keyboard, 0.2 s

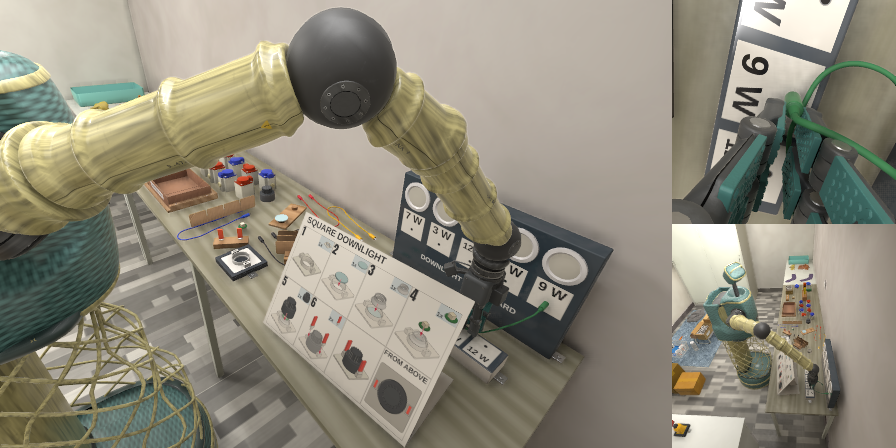R 333 608 563, 2 100 -2, 76 0 65, 11. Base. Camera 685, 2 53 85, 100 -4 0

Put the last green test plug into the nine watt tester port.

> r2 x11
